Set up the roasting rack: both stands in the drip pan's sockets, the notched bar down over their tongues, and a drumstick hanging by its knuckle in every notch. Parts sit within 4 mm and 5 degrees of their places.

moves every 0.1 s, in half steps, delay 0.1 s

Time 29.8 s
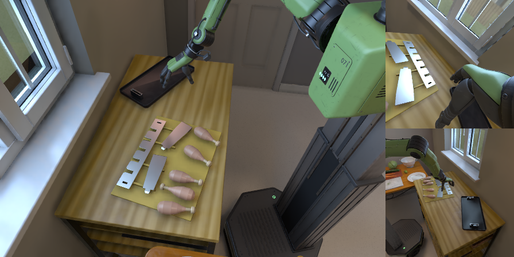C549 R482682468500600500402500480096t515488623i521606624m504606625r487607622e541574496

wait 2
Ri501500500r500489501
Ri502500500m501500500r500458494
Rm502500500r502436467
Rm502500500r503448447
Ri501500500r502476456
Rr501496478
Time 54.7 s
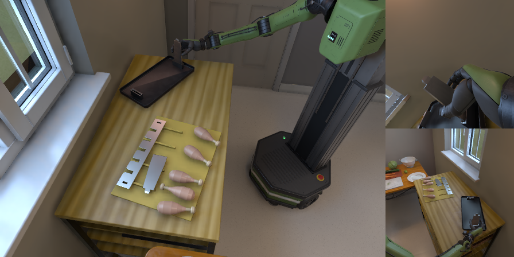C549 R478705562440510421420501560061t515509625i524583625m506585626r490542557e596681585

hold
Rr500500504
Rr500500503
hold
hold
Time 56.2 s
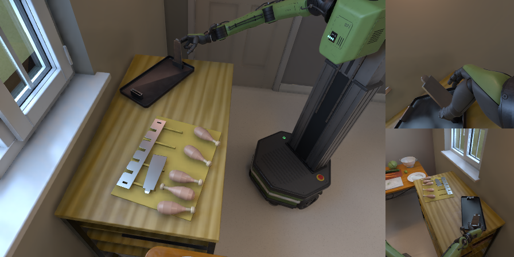C549 R485704566439540432426501567066t515506625i523587625m506587626r490540566e602669599

R532502488526518485500
R534502486528518485500
R536502484528518485500
R538502485526518485500
R536502486526516483500
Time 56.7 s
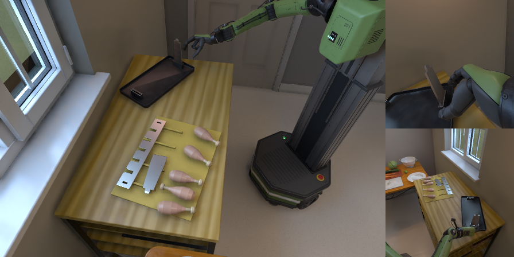C549 R494706563436564457439492578066t515506625i523587625m506587626r490540566e603666601

R532504488524514483500
R526506489520510484500
R515504492514506488500
R509502495507504493500
R504502497502502496500
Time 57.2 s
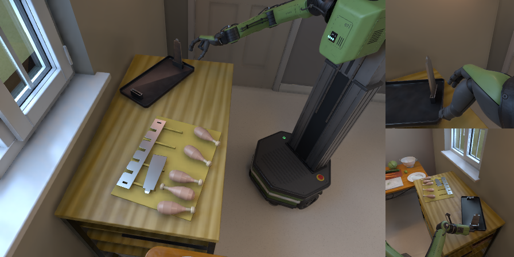C549 R501707561442578475445485582066t515506625i523587625m506587626r490540566e603674596

hold
hold
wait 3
R498500502
hold
hold
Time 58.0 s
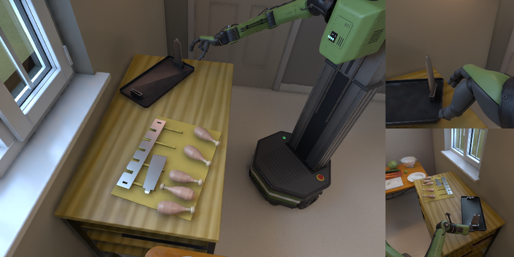C549 R501707561443579477446485583066t515506625i523587625m506587626r490540566e603675595

hold
B499500505
B497500519
R500500498 B494500537
R499498496 B492500550
R499498496 B491500553
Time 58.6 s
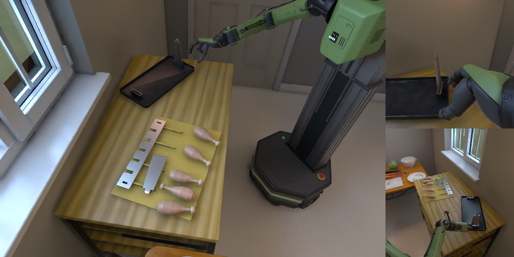C549 R499707553444579473441485579066t515506625i523587625m506587626r490540566e599675592

B493500546
B495500530
B499500513
R501500504 B506500509
B516500519
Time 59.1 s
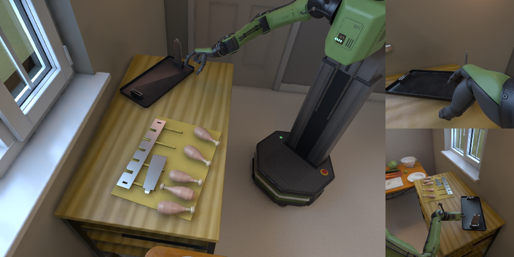C549 R497707530449579466431485570066t515506625i523587625m506587626r490540566e590675582

R497502496 B525501534
B534501547
R497502492 B541502556
B546503564
R500500496 B549503570
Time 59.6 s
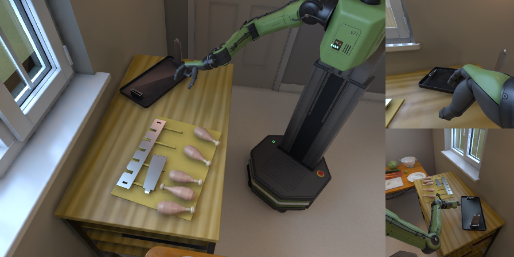C549 R484707495454579459421485560066t515506625i523587625m506587626r490540566e569675560

B551503571
B552503573
B550503571
B546503566
B541503558
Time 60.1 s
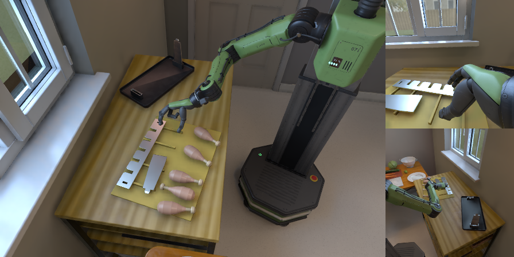C549 R474708424467579448408485536066t515506625i523587625m506587626r490540566e538676510

B535502548
B527501535
R501498504 B517501523
B507501511
R501496508
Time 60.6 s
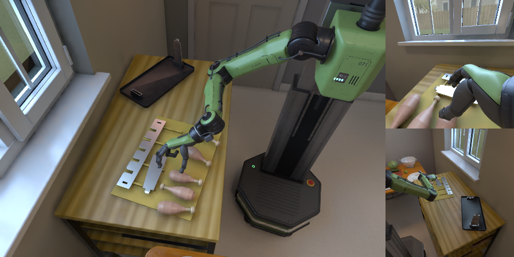C549 R478708381476579444403485521066t515506625i523587625m506587626r490540566e527675476

hold
hold
hold
hold
hold
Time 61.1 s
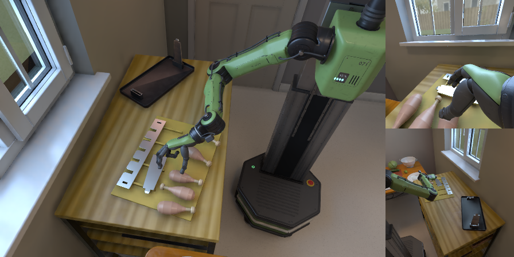C549 R478707380476579443403485520066t515506625i523587625m506587626r490540566e526675476

hold
R490498499506502501500 B500500500
R476498497514506502500t500504500i500497500m500497500r500500499
R462498497522510503500t500502500i500498500r500499500
R454496498526510499500t500503500i500497500r501500500
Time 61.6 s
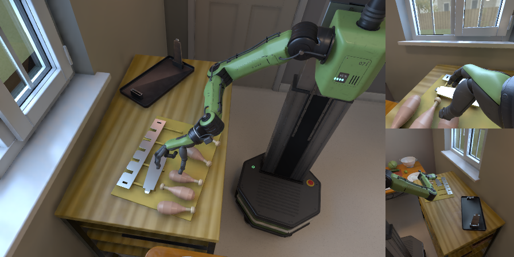C549 R476707380474581447404483521065t515507625i523586625m506587626r490540566e527677473

R456496501531510498500t500510499i500494500m500494499r500500498
R461500503531508494500t500502500i500498500m500498500r500501500
R467504504532508490500t500498500i500502500m500501500r500500501
R475508507530506486500t500495500
R481512508528504483500
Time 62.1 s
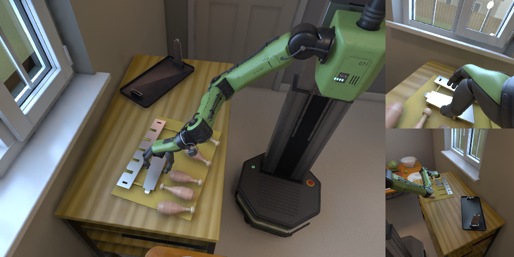C549 R464708381475593474405481524055t515512625i523582625m506582625r490541565e527680456

R485512510527502481500
R489512511527502481500
R491510511525500479500
R495508509521500480500
R497506510516500482500
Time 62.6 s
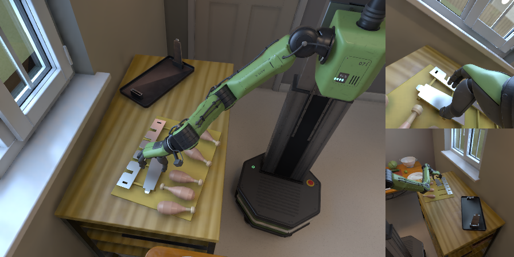C549 R461712384493600500403493522060t515509624i523585625m506584625r490540566e527678442

R497504508512500487500
R500502504507500493500
R502500502502500496500
hold
hold
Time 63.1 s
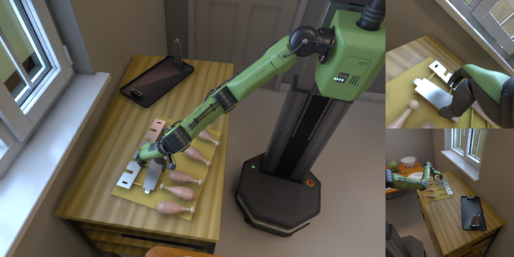C549 R461713386504599510402501522060t515509624i523585625m506584625r490540566e526676436

R500510500
R500520500
R500532500498498502500
R500536502
R502532502498500500500
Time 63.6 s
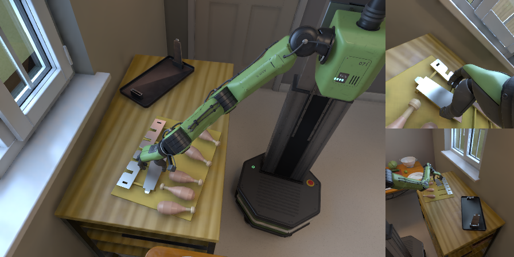C549 R461717386503600509402501521060t515509624i523585625m506584625r490540566e527677437

R502520500
R500512498
R500506500
hold
hold
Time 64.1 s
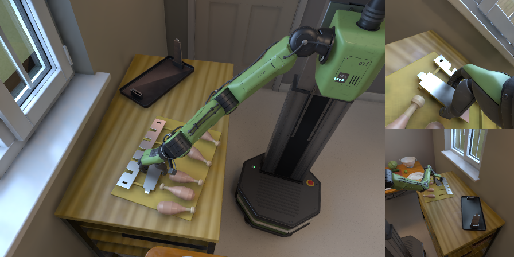C549 R461722386503600508402502521060t515509624i523585625m506584625r490540566e528679437

hold
Rt500506500i500495500m500495500
hold
Ri500495500m500495500
Rt500504500i500495500m500501500
Rt500499500i500495500m500501500
Ri500499500
